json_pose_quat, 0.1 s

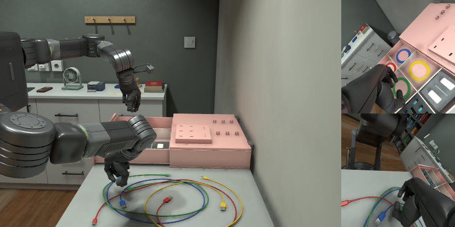R 398 -37 845, 0 0 -100, -71 70 0, 4, tips 18 33 107, 18 60 108, 6 43 74, -10 40 66, -22 39 60. L 399 295 965, -5 -25 -97, -18 -95 26, 11, tips 17 -29 106, 17 -66 108, 6 -43 74, -10 -40 66, -22 -39 59. Base. Camera 590 -814 1324, -4 95 -31, 100 4 0
{"right": {"position": [0.398, -0.037, 0.845], "rotation": [0.002, -0.384, 0.923, 0.000], "gripper": 0.004, "thumb": [0.018, 0.033, 0.107], "index": [0.018, 0.060, 0.108], "middle": [0.006, 0.043, 0.074], "ring": [-0.010, 0.040, 0.066], "little": [-0.022, 0.039, 0.060]}, "left": {"position": [0.399, 0.295, 0.965], "rotation": [0.128, 0.988, -0.090, -0.013], "gripper": 0.011, "thumb": [0.017, -0.029, 0.106], "index": [0.017, -0.066, 0.108], "middle": [0.006, -0.043, 0.074], "ring": [-0.010, -0.040, 0.066], "little": [-0.022, -0.039, 0.059]}, "base": [0.000, 0.000, 0.000]}

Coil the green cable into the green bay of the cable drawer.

{"right": {"position": [0.393, -0.043, 0.828], "rotation": [0.002, -0.388, 0.922, 0.004]}, "left": {"ring": [-0.010, -0.041, 0.066], "little": [-0.021, -0.039, 0.059]}}
